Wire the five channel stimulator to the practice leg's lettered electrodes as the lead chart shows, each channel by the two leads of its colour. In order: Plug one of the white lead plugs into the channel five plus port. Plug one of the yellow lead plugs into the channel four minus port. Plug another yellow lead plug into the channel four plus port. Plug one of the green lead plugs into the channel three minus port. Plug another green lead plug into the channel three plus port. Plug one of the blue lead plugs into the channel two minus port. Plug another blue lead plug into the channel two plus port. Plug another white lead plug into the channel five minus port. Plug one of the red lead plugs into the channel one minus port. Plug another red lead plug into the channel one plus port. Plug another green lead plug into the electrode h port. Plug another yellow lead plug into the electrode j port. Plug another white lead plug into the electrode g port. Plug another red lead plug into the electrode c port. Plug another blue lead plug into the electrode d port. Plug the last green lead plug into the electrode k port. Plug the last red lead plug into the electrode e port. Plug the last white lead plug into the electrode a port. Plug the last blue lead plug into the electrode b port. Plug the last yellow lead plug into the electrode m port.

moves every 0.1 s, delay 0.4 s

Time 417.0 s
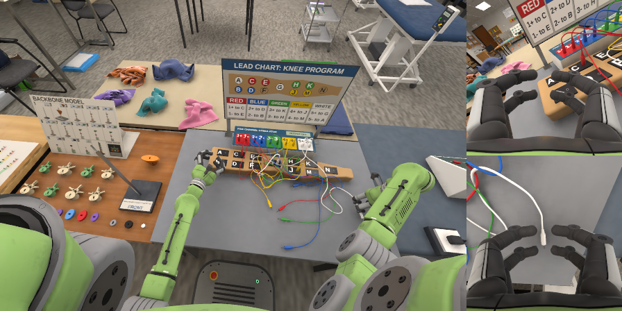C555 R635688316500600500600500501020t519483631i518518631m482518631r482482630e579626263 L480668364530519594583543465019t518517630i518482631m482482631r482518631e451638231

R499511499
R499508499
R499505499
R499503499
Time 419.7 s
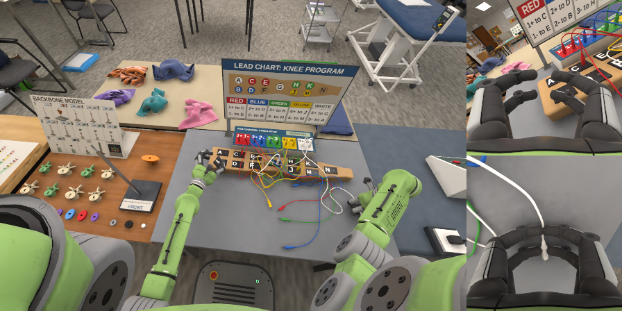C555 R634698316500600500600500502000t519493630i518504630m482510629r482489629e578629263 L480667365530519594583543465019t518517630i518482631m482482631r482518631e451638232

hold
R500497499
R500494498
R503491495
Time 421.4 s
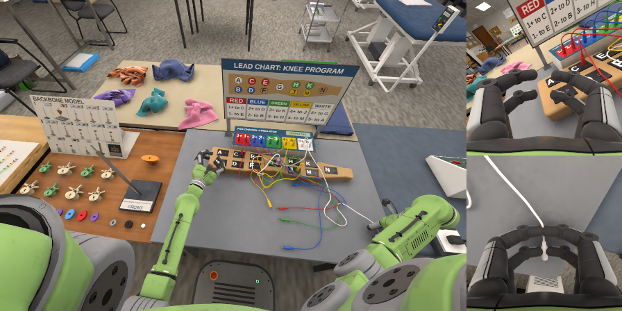C555 R643695291499600501598501520000t519494629i518503629m482510629r482490629e577631253 L480667365530519594583543465019t518517630i518482631m482482631r482518631e451638232

R505499482
R502499493
R500499499
hold
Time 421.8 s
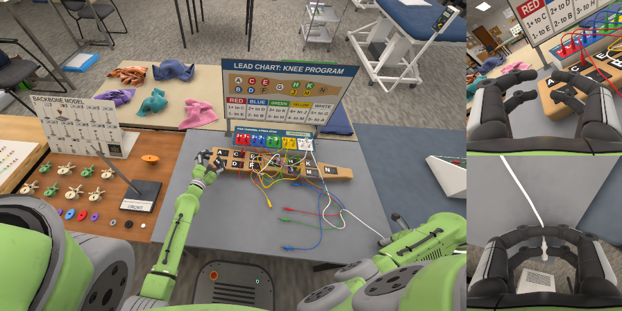C555 R647695278500600500596500529000t519494629i518503629m482510629r482490629e576632249 L480667365530519594583543465019t518517630i518482631m482482631r482518631e451638232

hold
hold
hold
R493501507500495500500
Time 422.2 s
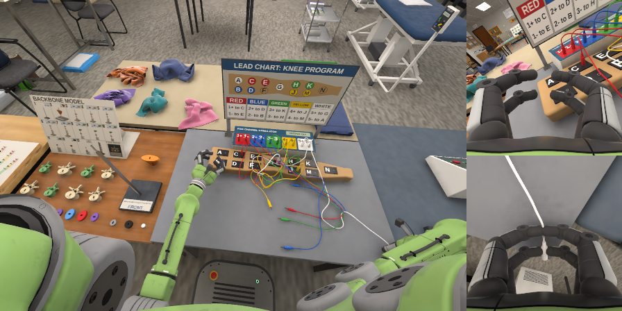C555 R648695275500600500595500531000t519494629i518503629m482510629r482490629e576632247 L480667365530519594583543465019t518517630i518482631m482482631r482518631e451638232

R487503514500491500500
R484505517500493500500
R485505516
R490504510
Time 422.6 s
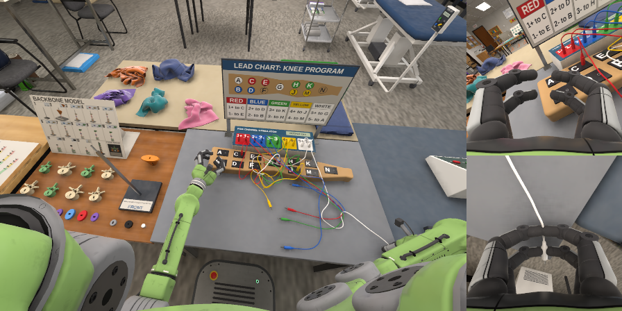C555 R648695276500600500595500532000t519494629i518503629m482510629r482490629e576632247 L480667365530519594583543465019t518517630i518482631m482482631r482518631e451638232

R496503503
R499502500
hold
hold
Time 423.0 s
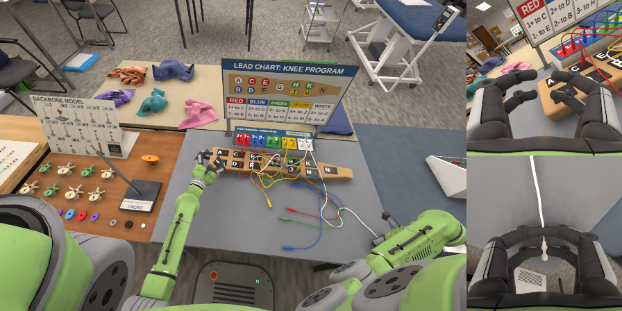C555 R642697282500600500592500539000t519494629i518503629m482510629r482490629e573633248 L480667365530519594583543465019t518517630i518482631m482482631r482518631e451638232

hold
Rt499515489i500478482m500477484r500523484
Rt499505495i500491492m500488493r500512493
Rt500493501i500507500m500502500r500498500
Rt500488503i500514502m500508502r500492502
Rt500488503i500516502m500508501r500492501
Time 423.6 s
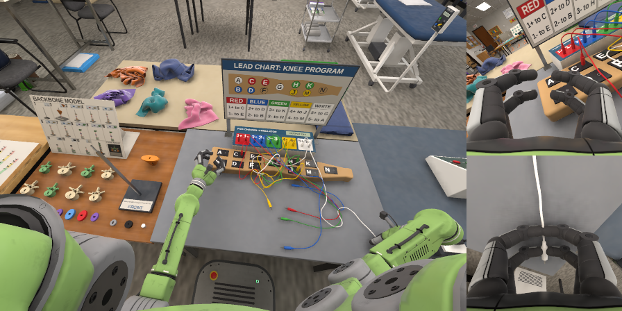C555 R641698283500600500592500539000t519494629i518503629m482510629r482490629e573633249 L480667365530519594583543465019t518517630i518482631m482482631r482518631e451638232

Rt500493501m500507501r500493501
Rt500498499i500503500m500502500r500498500
Rt500501499
Rm500499500r500501500
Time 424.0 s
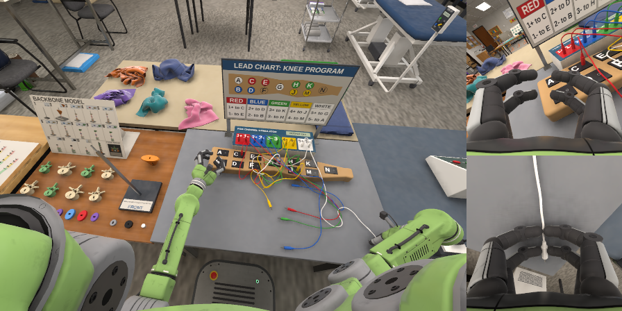C555 R641698283500600500592500539005t518488630i518509629m482513630r482487630e573633249 L480667365530519594583543465019t518517630i518482631m482482631r482518631e451638232

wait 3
R499497499
R499492499
R499486499e500500500
R499481499
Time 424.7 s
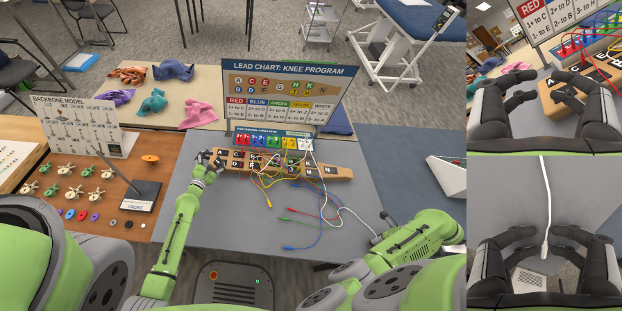C555 R641698283500600500592500539020t518483630i518518630m482518630r482482630e573633249 L480667365530519594583543465019t518517630i518482631m482482631r482518631e451638232

R499481499
R500482500
R500488500
R500494499
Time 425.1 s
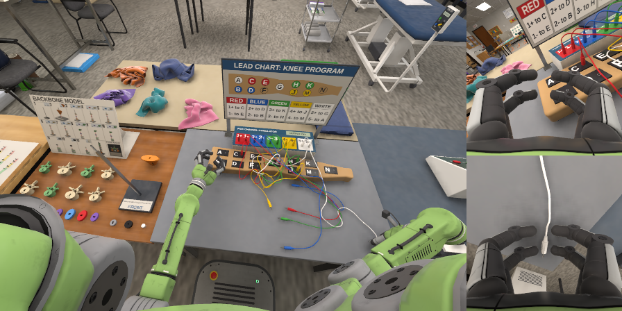C555 R641694283500600500592500539020t518483630i518518630m482518630r482482630e572632248 L480667365530519594583543465019t518517630i518482631m482482631r482518631e451638232

hold
hold
hold
R495489502500498500500 L498497506
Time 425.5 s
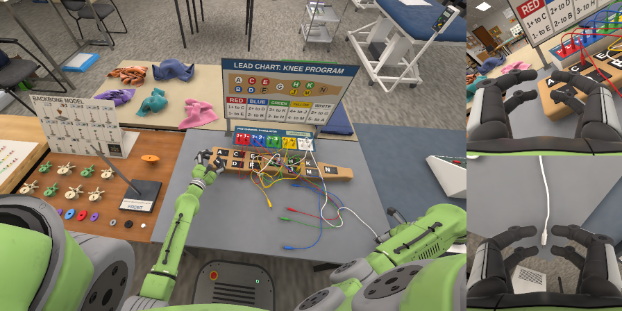C555 R641688283500600500592500539020t518483630i518518630m482518630r482482630e573631249 L480667365530519594583543465019t518517630i518482631m482482631r482518631e451638232

R490478506500495500500 L496495515
R481474512500486500500 L493494526
R473477518500476500500 L489495531
R468481521500469500500 L479497525497502502500
R466486522500466501500 L471501514493504506500
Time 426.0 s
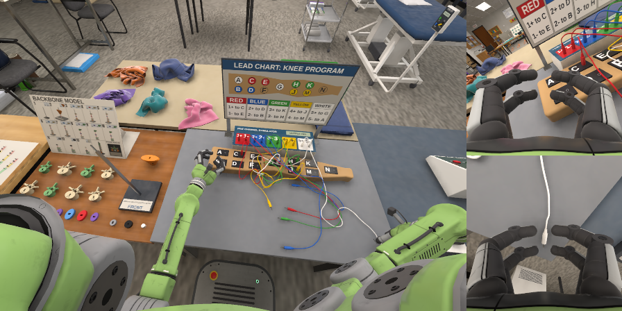C555 R641686283500600500592500540019t518483630i518518630m482518630r482482630e572630249 L480667366530519594583543465019t518517630i518482631m482482631r482518631e451638233

R466491522500464501500 L469503504488508512500
R467494521500464501500e490503501 L470503498482512516500e499489521
R467496521500464501500e491506501 L472504496478514519500
R467497522500464501500 L474504496477515521500
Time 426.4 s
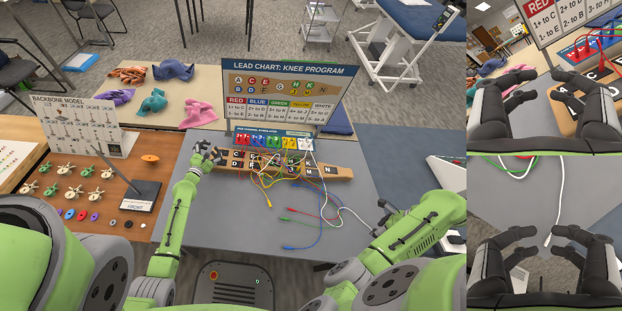C555 R631676290501600500575499566019t518483630i518518630m482518630r482482630e567628248 L476665377531520593582543464019t518517630i518482631m482482631r482518631e453639242

R468498522500464501500 L476504495476516521500
R468500521500464501500 L477504495476515521500
R468501521500464501500 L478503495476515521500
R468502521500465501500 L480503494476516521500
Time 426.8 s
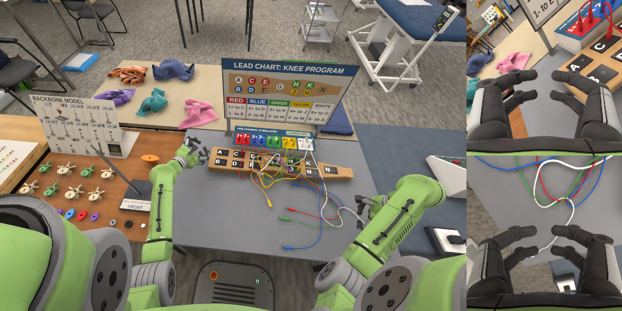C555 R617674299501600500532500595019t518483630i518518630m482518630r482482630e562629248 L464667377537547580565548441019t518517630i518482631m482482631r482517631e453634251

R468502521501465501500 L481503494476516522500
R468503521501465501500 L483504494477516521500
R468505521500465500500 L485505494479514519500
R467506522500465500500 L487505494482513517500
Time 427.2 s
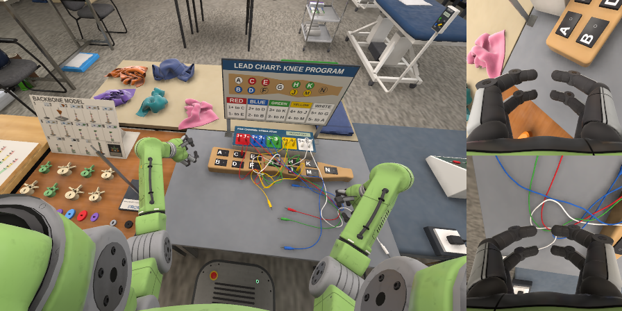C555 R604674309500600499480501598019t518483630i518518630m482518630r482482630e560631249 L454671374533580551536539415019t518517630i518482631m482482631r482518631e449627267

R467507522500465501500 L488505495486510513500
R467508522501465501500 L490506495490507509500
R468511521501468501500 L494504496
R470513518501473501500 L499501498498501502500
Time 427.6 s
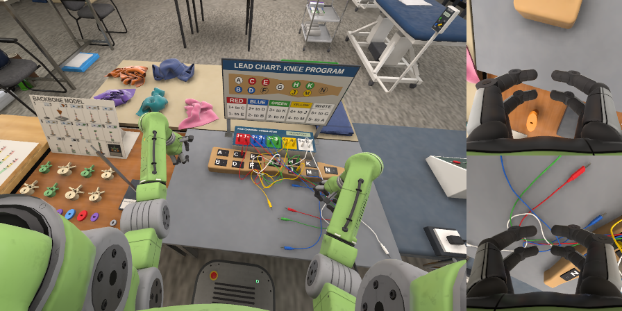C555 R590675318501600499434501575019t518483630i518518630m482518630r482482630e558632251 L445674371514598516507516401019t518517630i518482631m482482631r482518631e448619284

R477515514501482500500
R485516510501491500500 L501499499500500500500
R493511505500497501500e499508504 Le500499501
hold
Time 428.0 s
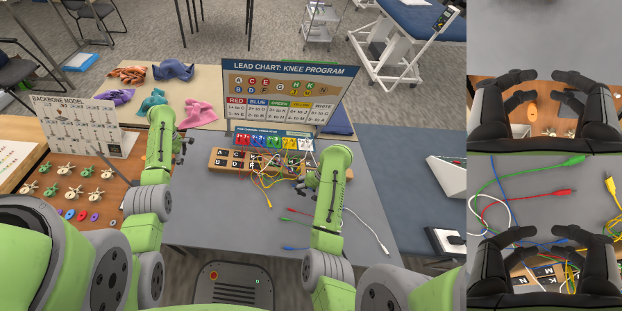C555 R576679327500600499406501533019t518483630i518518630m482518630r482482630e556635255 L440676368501600501495501400019t518517630i518482631m482482631r482517631e448616291

L500499499
R500499498501500500500e500498501 Le500504501
hold
hold
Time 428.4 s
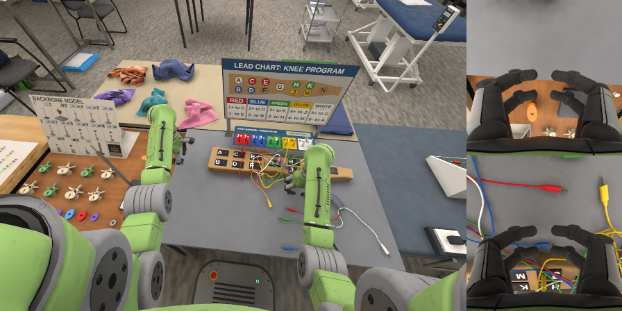C555 R569685332500600499401500516019t518483630i518518630m482518630r482482630e555637258 L440676368500600500495500400019t518517630i518482631m482482631r482518631e449615291

R500499500
hold
L501500499
R501499499
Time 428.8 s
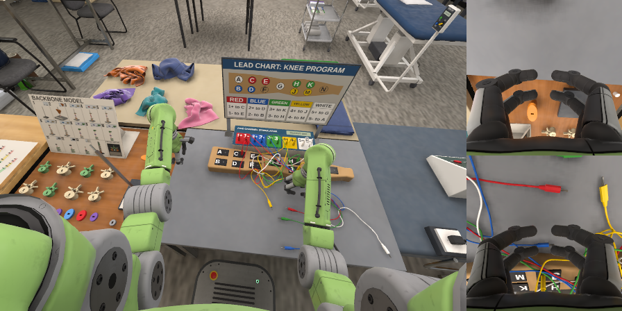C555 R569685332500600500401500516019t518483630i518518630m482518630r482482630e555637258 L440675368500600500495500400019t518517630i518482631m482482631r482518631e449615292

L501499498
hold
L501499499
hold
R502506503500499500500
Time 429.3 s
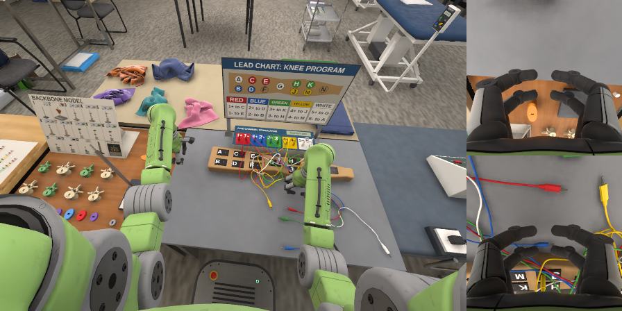C555 R569684332500600500401500516019t518483630i518518630m482518630r482482630e555637258 L441675368500600500495500400019t518517630i518482631m482482631r482518631e449615292

R505516510500496500500
R506520516500495500500
R505516520
R503512518
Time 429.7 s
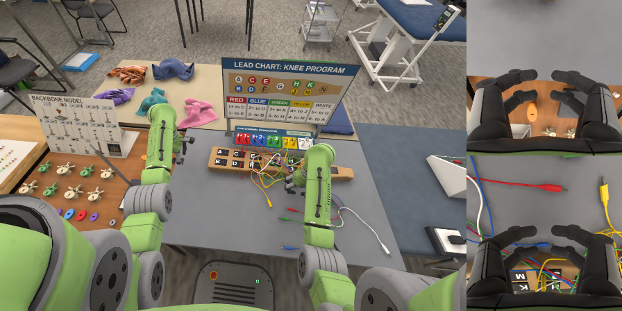C555 R569685333500600500401500516019t518483630i518518630m482518630r482482630e555637258 L441675368500600500495500400019t518517630i518482631m482482631r482518631e449615292

R502509513
R501508506
R500508501
R500508497
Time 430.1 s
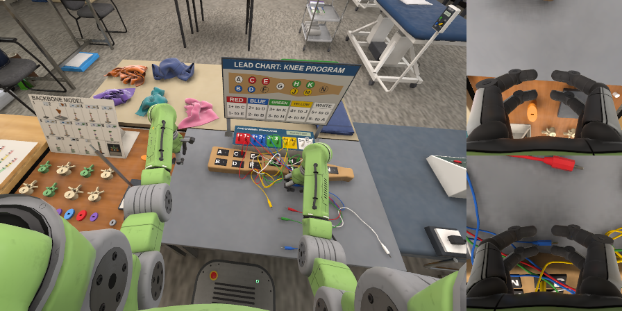C555 R571692340500600499401500511019t518483630i518518630m482518630r482482630e557637264 L441675368500600500495500400019t518517630i518482631m482482631r482518631e449615291

R499505494
R499501488
R498499482r500499501
R497500477
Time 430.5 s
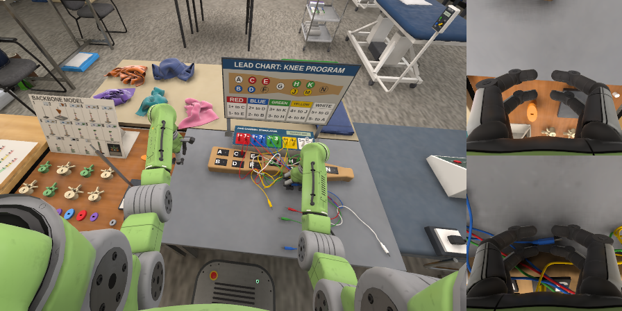C555 R572696342500600500401500511019t518483630i518518630m482518630r482483630e557637267 L441675368501600500495500400019t518517630i518482631m482482631r482518631e449615292

R497499474
R498499474
R498500476
R498497483r500500499
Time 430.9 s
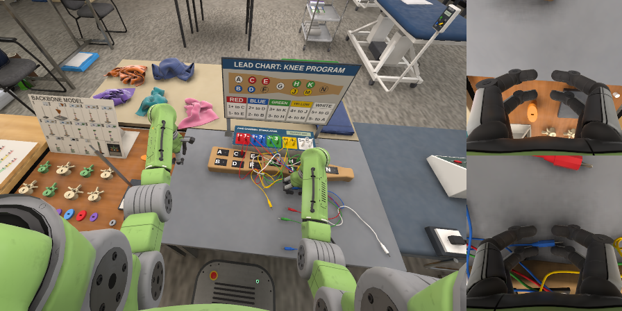C555 R571697337500600500401500511019t518483630i518518630m482518630r482482631e556639262 L441675368500600500495500400019t518517630i518482631m482482631r482518631e449615291

R499490492
R501481499500497500500
R503475501499492500500
R504475502499484500500
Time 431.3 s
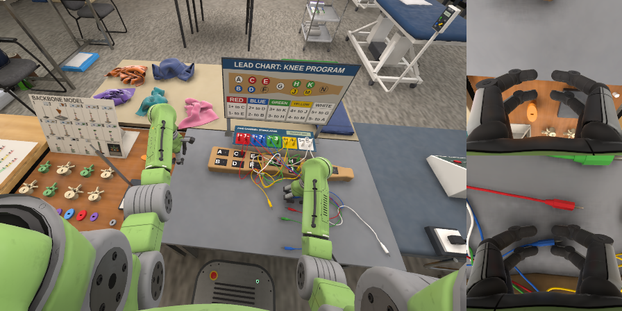C555 R570697327500600500401500511019t518483630i518518630m482518630r482482631e555640252 L441675368501600500495500400019t518517630i518482631m482482631r482518631e449615292

R504480502500475500500
R505486502500467500500
R505490502500464500500
R504492502500463500500
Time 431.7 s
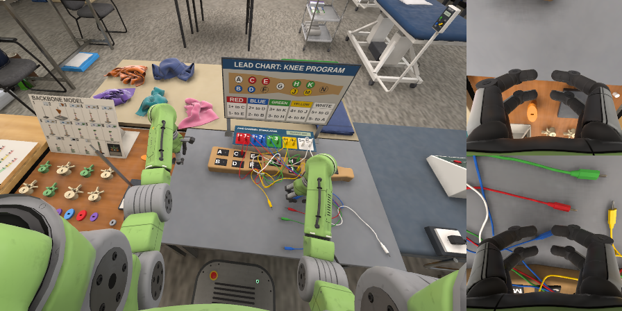C555 R570688326500600500400500503019t518483630i518518630m482518630r482482630e555639251 L441675368501600500495500400019t518517630i518482631m482482631r482518631e449615292

R504493501499463500500
R504494501500463500500
R504495502500463500500
R504497501500463500500
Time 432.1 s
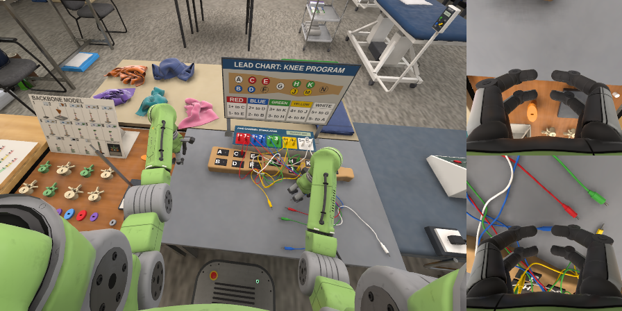C555 R572683328500600500410500457019t518483630i518518630m482518630r482482630e555638254 L441675368501600500495500400019t518517630i518482631m482482631r482518631e449615292

R504497502500463500500
R504499501500465500500
R504499501500469500500
R503502501500475500500
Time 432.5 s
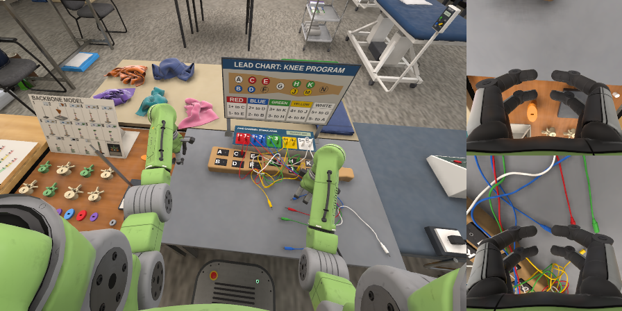C555 R574681328500600500446500416019t518483630i518518630m482518630r482482630e556638256 L441675368501600500495500400019t518517630i518482631m482482631r482518631e449615292

R503505501501481500500
R502505500501488500500
R501502499
hold
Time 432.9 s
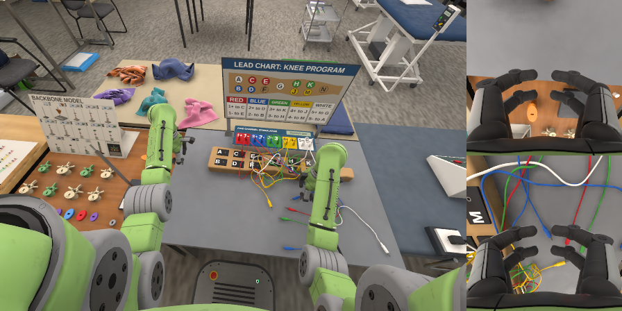C555 R576680329500600499491499400019t518483630i518518630m482518630r482482630e557639258 L441675368500600500495500400019t518517630i518482631m482482631r482518631e449615291

hold
R500509499500494500500e499498497 Le500495501
R499519499500488500500
R499524499500486499500
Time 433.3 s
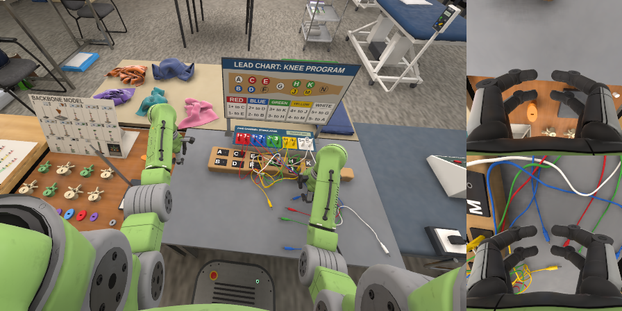C555 R576682330500600500506500400019t518483630i518518630m482518630r482482630e557640258 L441675368500600500495500400019t518517630i518482631m482482631r482518631e449615291

R499523499500486499500
R499520499501491500500
R500516499
R500511498
